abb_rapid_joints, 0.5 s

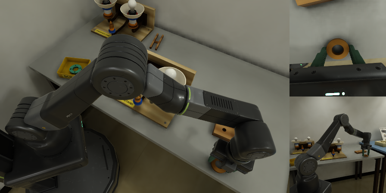R joints 23 56 52 0 73 -63, 636 -321 18, 0 0 -100, 64 -77 0, 57. Torso joints 294. Camera 320 -379 661, 20 53 -83, 95 -32 2
MoveAbsJ [23.4,55.5,51.9,-0.2,72.6,-63.1], vmax, fine, tool0;
g_MoveTo 57.0;
Set_torso [293.6];

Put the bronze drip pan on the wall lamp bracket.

MoveAbsJ [23.4,50.4,43.6,-0.1,85.9,-63.1], vmax, fine, tool0;
g_MoveTo 49.1;
